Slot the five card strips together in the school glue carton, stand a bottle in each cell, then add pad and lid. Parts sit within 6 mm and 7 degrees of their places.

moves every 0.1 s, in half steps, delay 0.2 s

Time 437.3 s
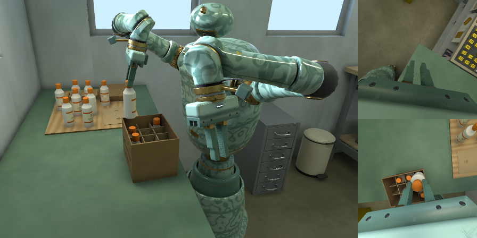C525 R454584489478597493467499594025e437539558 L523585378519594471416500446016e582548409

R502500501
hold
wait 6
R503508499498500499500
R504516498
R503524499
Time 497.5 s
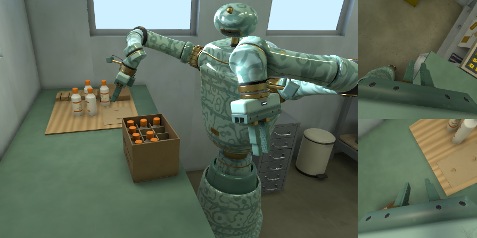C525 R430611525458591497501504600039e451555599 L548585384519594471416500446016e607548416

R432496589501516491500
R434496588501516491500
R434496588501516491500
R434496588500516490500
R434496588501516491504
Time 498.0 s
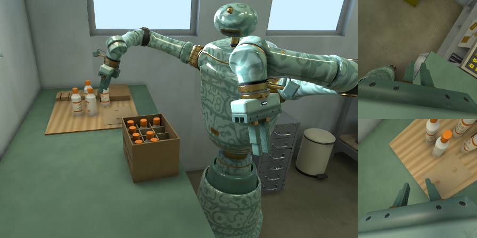C525 R412610548466594503516503599042e454558615 L548585385519594471416500445016e607548416

R439496584500516493500
R442496579500514493500
R452498564501512496500
R462504549501510496500
R475512529
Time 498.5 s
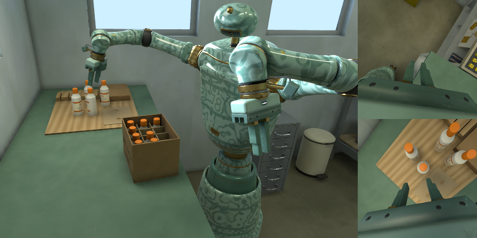C525 R394609572476597507531501595046e456561622 L548585385519594471416500446016e607548416

R488520514
R498522503502502501500
R502520501
R500514500
R500506500
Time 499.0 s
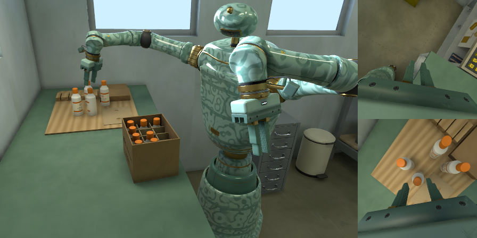C525 R389613577477597508535500594046e456562621 L548585385519594471416500445016e607548416

hold
hold
R502500501
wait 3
R500506500
R498516499499500497500
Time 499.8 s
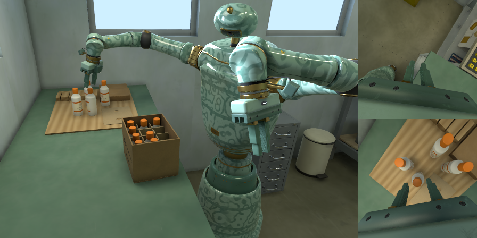C525 R389615577477597508535500594046e456563621 L548585384519594471416500445016e607548416

R497528501
R498534499
R500528500
R502518501
hold
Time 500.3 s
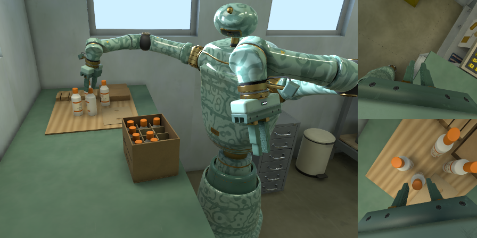C525 R389622577479597508535500594046e455565621 L548585384519594471416500446016e607548416

hold
hold
R500500500500498500460
R500500500500498500460
R500500500500500500466
hold
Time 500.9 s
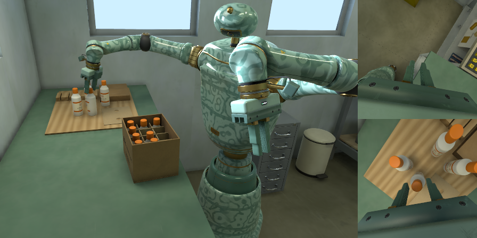C525 R389623577478597508535500594034e455566621 L548585384519594471416500445016e607548416

hold
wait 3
R502486501
R502470501
R503450499
R506438494
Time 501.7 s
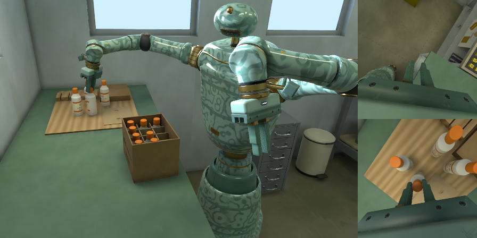C525 R389621577479597508535500594025e455565621 L548585384519594471416500445016e607548416

R522442478500498500500
R540454462500494500500
R557460444502492501500
R570456432500490500500
R578454424500490500500
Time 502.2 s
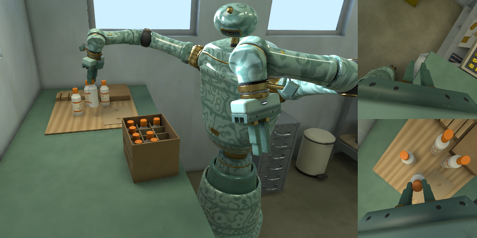C525 R394609572478597508532500595025e456560620 L548585384519594471416500445016e607548416

R579454426498490499500
R580454424498490499500
R579454426498490499500
R578456424500490500500
R579454423500490500500
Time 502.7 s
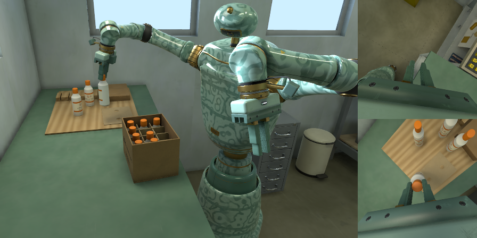C525 R414597553477597506524500597025e456554616 L548585385519594471416500445016e607548416

R579454423500490500500
R580454424498490499500
R580456424498488499500
R580460424500488500500
R581468422500490500500
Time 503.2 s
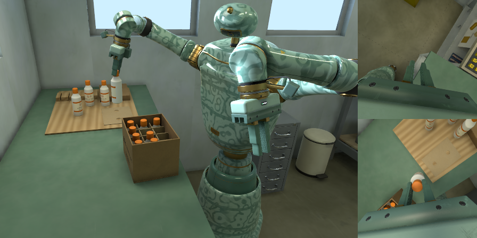C525 R437585531476597503513500599025e456543600 L548585384519594471416500445016e607548416

R583476421500490500500
R584486419498488499500
R584494419498488499500
R584500419498488499500
R584500419500488500500
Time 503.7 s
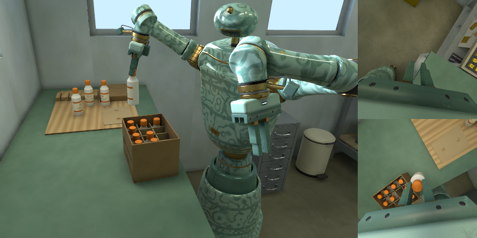C525 R456580512476597502505500600025e458537585 L548585384519594471416500445016e607548416

R583502421500490500500e526500411
R580502424498490499500
R570502432497490501500
R556500446497492501500
R538506465
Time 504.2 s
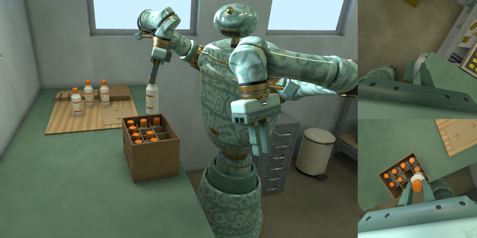C525 R477580492476597500495499600025e464535562 L548585384519594471416500445016e606548416

R521514480498496499500
R508518491
R502516497
R500508500
hold
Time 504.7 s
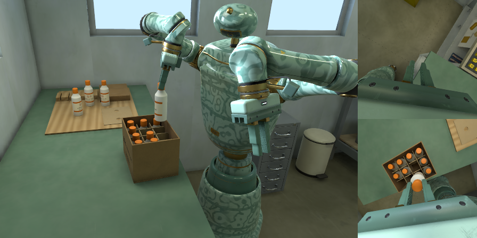C525 R484584485476597498491500600025e468537553 L548585384519594471416500446016e606548416

R501500503
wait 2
R500498500
R500500500
R500508500503502499500
R498516499
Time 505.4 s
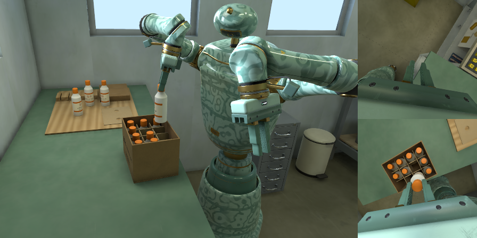C525 R484584485476597498491500600025e468537553 L548585384519594471416500445016e607548416

R498522499503500499500
R502526501
R502528501
R502530501
R502528501
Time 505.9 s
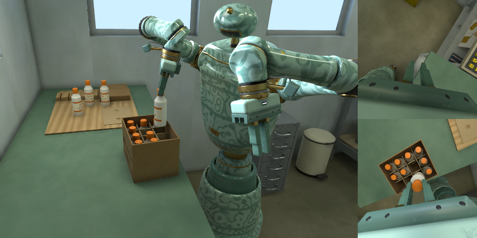C525 R483589485477597500492498600025e467539551 L548585384519594471416500445016e607548416

R502522501
R502520501
R502524501
R502540501e486532495
R500556500
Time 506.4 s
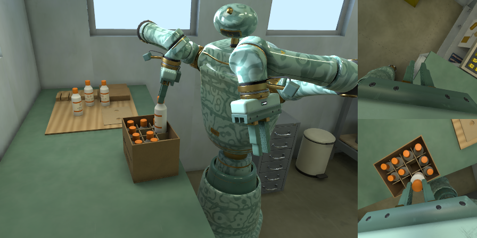C525 R484596485477597500492498600025e465543550 L548585384519594471416500445016e607548416

R499564502
R501568503
R502568501
R502564501
R502552501
